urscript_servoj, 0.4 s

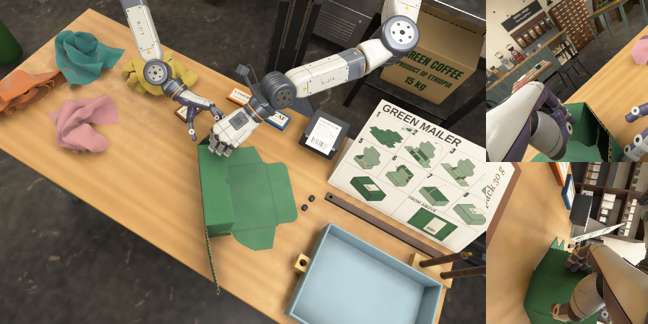R joints 67 73 -107 93 5 30 -12, 526 -311 76, 81 24 -54, -28 96 0, 66, tips 15 7 124, 21 87 125, 4 88 125, -12 100 120, -28 90 109. L joints 72 -10 -89 56 51 -30 33, 608 -280 156, 14 -31 -94, -63 70 -33, 0, tips 21 -44 80, 17 -49 125, 6 -43 74, -10 -41 66, -22 -39 60. Torso joints 745. Base. Camera 997 -247 884, -43 5 -90, -3 100 7
servoj([1.1631, 1.2744, -1.8669, 1.6305, 0.0818, 0.5315, -0.2139]) # right
rq_move(80) # right
set_thumb([0.015, 0.007, 0.124]) # right
set_index([0.021, 0.087, 0.125]) # right
set_middle([0.004, 0.088, 0.125]) # right
set_ring([-0.012, 0.100, 0.120]) # right
set_little([-0.028, 0.090, 0.109]) # right
servoj([1.2535, -0.1745, -1.5466, 0.9723, 0.8908, -0.5208, 0.5776]) # left
rq_move(255) # left
set_thumb([0.021, -0.044, 0.080]) # left
set_index([0.017, -0.049, 0.125]) # left
set_middle([0.006, -0.043, 0.074]) # left
set_ring([-0.010, -0.041, 0.066]) # left
set_little([-0.022, -0.039, 0.060]) # left
set_torso([0.745])
set_base([0.000, 0.000, 0.0000])

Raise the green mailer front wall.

servoj([0.8214, 1.2759, -1.5064, 1.7179, 0.4971, 0.2513, -0.6115]) # right
rq_move(95) # right
set_thumb([0.015, 0.013, 0.124]) # right
set_index([0.021, 0.083, 0.125]) # right
set_middle([0.004, 0.086, 0.125]) # right
set_ring([-0.013, 0.085, 0.122]) # right
set_little([-0.027, 0.085, 0.109]) # right
servoj([1.2439, -0.1873, -1.5597, 0.9447, 0.9170, -0.5198, 0.5517]) # left
set_index([0.020, -0.036, 0.119]) # left
set_middle([0.006, -0.043, 0.075]) # left
set_base([0.000, 0.000, -0.0003])
